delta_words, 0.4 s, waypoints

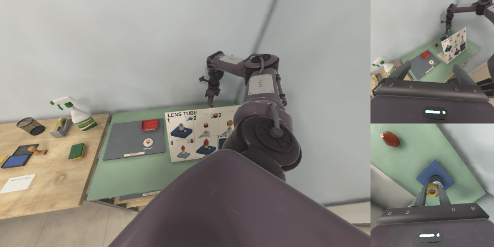R 172 566 656, 0 100 1, 52 -1 85, 29. L -402 143 116, 43 57 70, 82 8 -57, 110. Base. Head -50 51. Camera 707, 0 77 63, 100 0 0

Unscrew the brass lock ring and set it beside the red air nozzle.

R left 86 down 24 near 17 cw 21 close 29 L left 2 down 1 tipaway 0 B500500500
